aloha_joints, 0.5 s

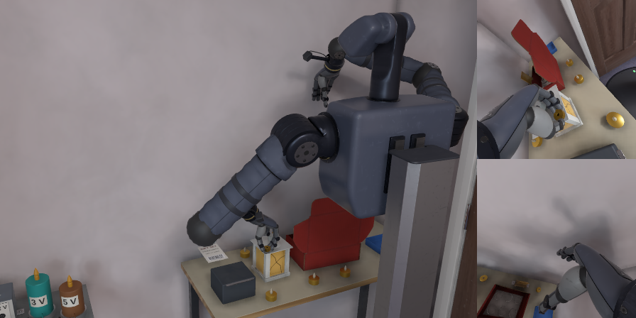R joints 106 35 -79 104 71 -100 76, 551 -124 1378, 0 0 -100, 98 -20 0, 96, tips 15 -12 123, 21 106 124, 4 106 125, -13 107 122, -28 104 102. L joints 17 42 -45 101 69 -59 -51, 400 143 917, -1 1 -100, -14 99 1, 16, tips 15 -32 124, 24 -63 125, 6 -62 125, -10 -40 59, -21 -40 54. Torso joints 900. Camera -878 737 1721, 88 -34 -33, -36 -93 0
[0.295, 0.728, -0.779, 1.757, 1.210, -1.024, -0.894, 0.16, 0.015, -0.032, 0.124, 0.024, -0.063, 0.125, 0.006, -0.062, 0.125, -0.010, -0.040, 0.059, -0.021, -0.040, 0.054, 1.845, 0.604, -1.372, 1.810, 1.236, -1.737, 1.325, 1.00, 0.015, -0.012, 0.123, 0.021, 0.106, 0.124, 0.004, 0.106, 0.125, -0.013, 0.107, 0.122, -0.028, 0.104, 0.102, 0.900]

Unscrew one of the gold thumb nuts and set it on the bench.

[-0.128, 0.457, -0.486, 2.016, 0.161, -1.044, 0.289, 0.01, 0.017, -0.049, 0.118, 0.022, -0.054, 0.122, 0.006, -0.054, 0.121, -0.010, -0.042, 0.057, -0.021, -0.042, 0.051, 1.844, 0.607, -1.372, 1.811, 1.235, -1.735, 1.323, 1.00, 0.015, -0.012, 0.123, 0.021, 0.106, 0.124, 0.004, 0.106, 0.125, -0.013, 0.107, 0.122, -0.028, 0.104, 0.102, 0.900]
